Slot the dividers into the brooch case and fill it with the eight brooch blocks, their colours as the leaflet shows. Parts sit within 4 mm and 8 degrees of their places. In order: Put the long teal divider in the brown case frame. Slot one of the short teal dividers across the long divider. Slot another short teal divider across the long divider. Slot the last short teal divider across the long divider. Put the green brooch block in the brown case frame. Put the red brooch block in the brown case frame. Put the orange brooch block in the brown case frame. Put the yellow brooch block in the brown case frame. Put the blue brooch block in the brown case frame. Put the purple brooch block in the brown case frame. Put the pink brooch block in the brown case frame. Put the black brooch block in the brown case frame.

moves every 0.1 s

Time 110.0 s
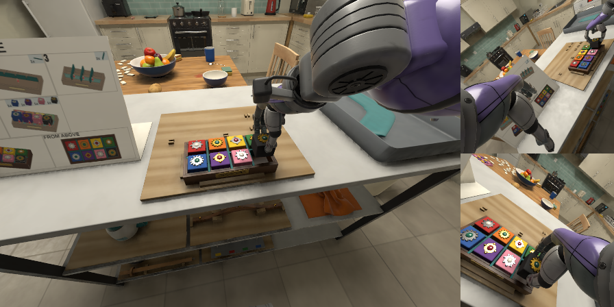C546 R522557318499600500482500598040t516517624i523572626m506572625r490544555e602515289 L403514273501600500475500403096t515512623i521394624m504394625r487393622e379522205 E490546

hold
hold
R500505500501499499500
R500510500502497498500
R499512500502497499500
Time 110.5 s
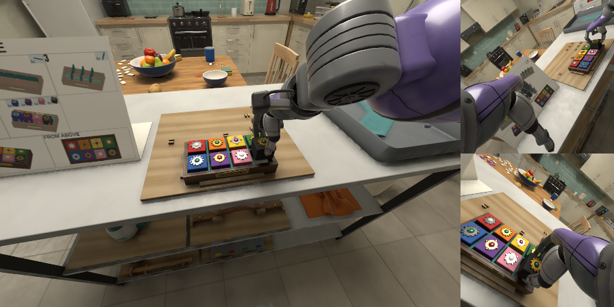C546 R522560318501600502479499598040t516517624i523572626m506572625r490544555e602516290 L403514273501600500475500403096t515512623i521394624m504394625r487393622e379522205 E490546

R500511500
R500511500
R500510500
R500506500
hold
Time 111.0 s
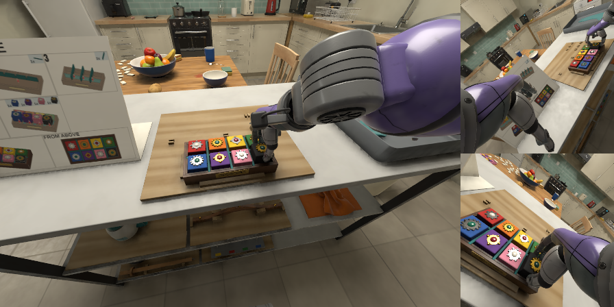C546 R522564318501600502478498598040t516517624i523572626m506572625r490544555e603519290 L403514273501600500475500403096t515512623i521394624m504394625r487393622e379522205 E490546

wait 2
R500501500t500508499i500496499m500495499
Rt499500500i500499500m500499500
R500502500t500499500i500501500m500501500
Rt500499500i500502500m500502500
Rt500499500i500503500m500503500
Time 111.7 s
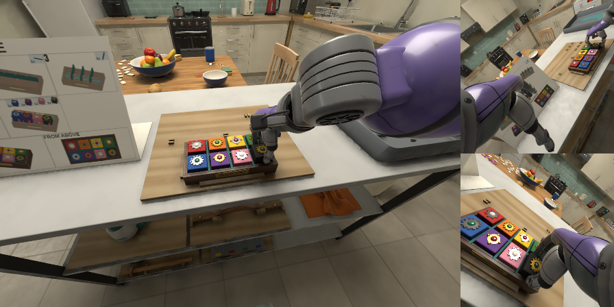C546 R522565318501600502478498598043t515515624i524573626m506573626r490544555e603519290 L403514273501600500475500403096t515512623i521394624m504394625r487393622e379522205 E490546

R500498500t500498500i500504500m500503500
R500490500t500492500i500512500m500512500r500498504
R501482500t500492500i500513500m500513500r500497506
R506472502t500495500i500509500m500510500r500498507
R513465506i500503500m500503500r500499506e509485488
